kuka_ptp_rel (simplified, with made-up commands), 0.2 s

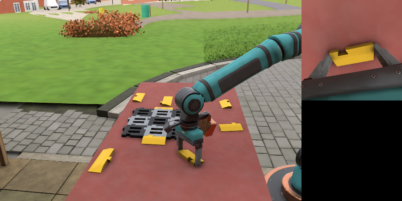R joints -33 8 105 0 66 167, 607 362 816, 0 0 -100, 73 -69 -1, 99. Base. Camera 468 1278 1407, 27 -89 -37, -96 -28 -4

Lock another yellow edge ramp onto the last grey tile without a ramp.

PTP_REL {A1 0.01, A2 -0.44, A3 -0.99, A4 0.00, A5 1.42, A6 0.00}
GRIP(87.9)
